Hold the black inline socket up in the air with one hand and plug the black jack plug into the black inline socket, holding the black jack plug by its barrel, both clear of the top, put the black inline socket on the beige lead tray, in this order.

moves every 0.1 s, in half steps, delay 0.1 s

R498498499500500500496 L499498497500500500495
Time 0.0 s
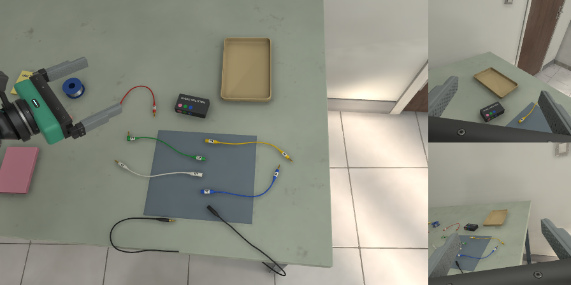C565 R559632260478510597598501522110e537652124 L444636347576524560560507421110e378641226

R487506506498498499500 L500506488499502502500
R468516517497496498494 L502518471498506503493
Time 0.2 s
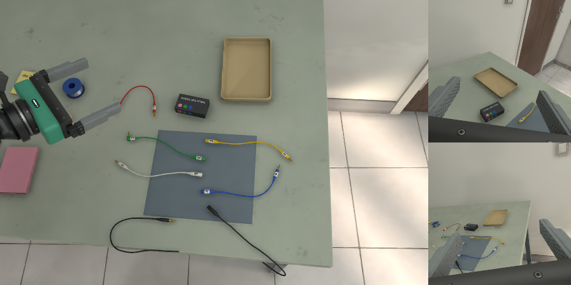C565 R559633261478510597598501522106e537652124 L444636347576524560560507420105e378641226

R449526531495492497500 L504532453497512508500
R434536540492490495493 L507544441495516511491
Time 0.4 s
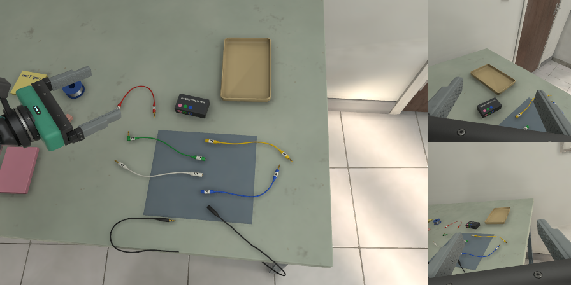C565 R554635263476511596597500524100e536653125 L445639343578526557558507419098e377640224

R426544545490488494500 L509550434494518513500
R423544546490488494493 L509552434494520513491
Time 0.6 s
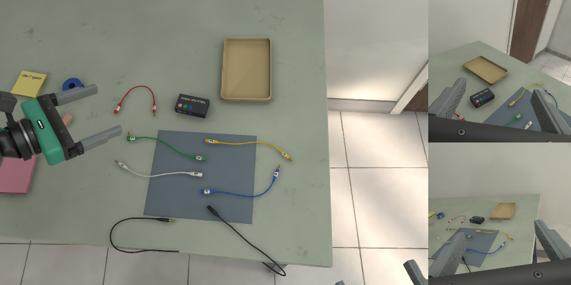C565 R547640268472515595596499528093e535654129 L446645337580531552552508415089e376638220

R425546547490488494500 L509554434494520513500
R426548545489488495492 L511558435494520513490
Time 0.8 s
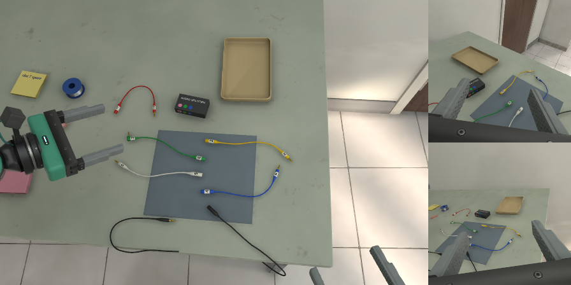C565 R539645274469519593595498532086e533656134 L447650330582535545545509411080e375635217

R426552545487486494500 L511558438493522515500
R429552544488486492491 L511558443493524515491
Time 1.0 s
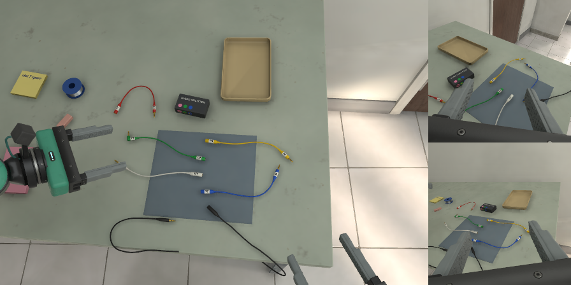C565 R530650279465524590593497537078e531657139 L449657323583540538538509408070e374633214

R431552544487484491500 L511558445493524515500
R430556543485484493490 L511556450493522515490
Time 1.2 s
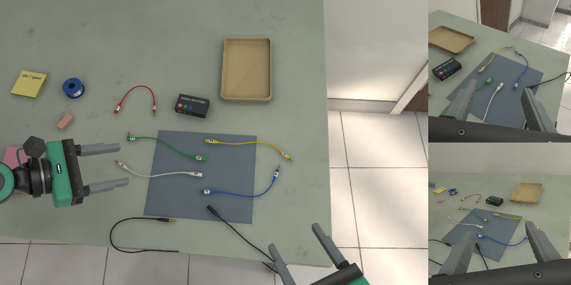C565 R523656284460529587591496542069e529658144 L450663317584546530529509405061e372631213

R431558541485484493500 L512556455492522516500
R435560539485482490488 L513556458494522517495
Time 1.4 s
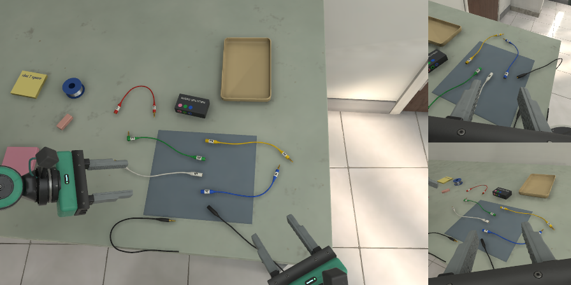C565 R517661288457534584588496547059e528658150 L451668313584550524523508403051e370630214

R438564536483480489500 L511554464495522516500
R440570535482480491500 L512554467493522515500
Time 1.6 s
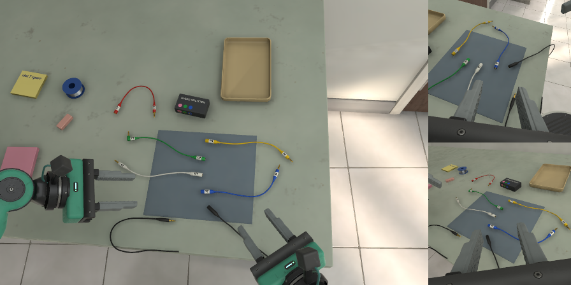C565 R508669293452541577584496555047e527658157 L453676308581557514512507401046e369630217

R444574531482480491500e505488565 L512552474493522515500e497512538
R452576526480476490500 L511552479493522515500
